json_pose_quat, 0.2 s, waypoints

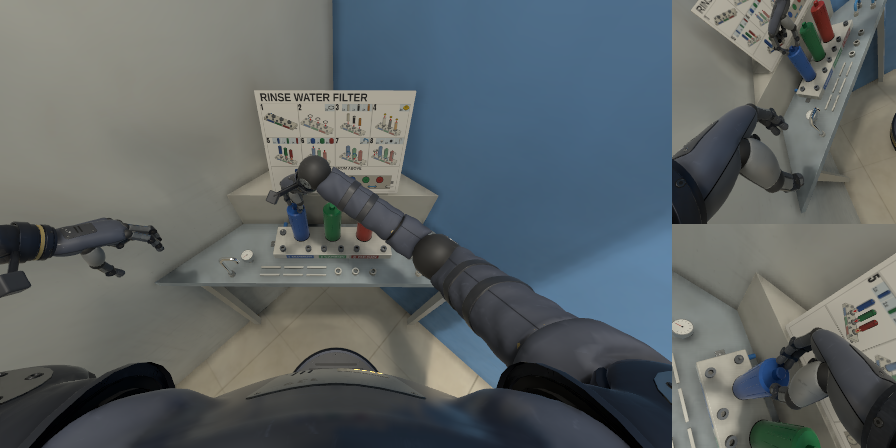R 566 125 204, 0 0 -100, 77 64 0, 29, tips 15 25 124, 23 69 125, 6 68 126, -10 40 66, -22 39 59. L 347 442 283, 1 0 -100, -79 62 0, 68, tips 15 -5 124, 24 -89 126, 6 -88 125, -10 -40 66, -22 -39 60. Base. Head 0 55. Camera 122 0 737, 57 0 -82, 0 -100 0
{"right": {"position": [0.566, 0.125, 0.204], "rotation": [0.001, -0.425, -0.905, -0.001], "gripper": 0.029, "thumb": [0.015, 0.025, 0.124], "index": [0.023, 0.069, 0.125], "middle": [0.006, 0.068, 0.126], "ring": [-0.010, 0.040, 0.066], "little": [-0.022, 0.039, 0.059]}, "left": {"position": [0.347, 0.442, 0.283], "rotation": [0.003, -0.437, 0.899, 0.000], "gripper": 0.068, "thumb": [0.015, -0.005, 0.124], "index": [0.024, -0.089, 0.126], "middle": [0.006, -0.088, 0.125], "ring": [-0.010, -0.040, 0.066], "little": [-0.022, -0.039, 0.060]}, "base": [0.000, 0.000, 0.000], "head": [-0.001, 0.960]}

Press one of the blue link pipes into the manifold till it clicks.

{"right": {"position": [0.567, 0.126, 0.205], "gripper": 0.028, "middle": [0.007, 0.069, 0.125], "little": [-0.021, 0.039, 0.059]}, "left": {"position": [0.347, 0.443, 0.282], "index": [0.024, -0.088, 0.126], "middle": [0.006, -0.089, 0.125], "ring": [-0.010, -0.040, 0.065], "little": [-0.021, -0.039, 0.059]}}
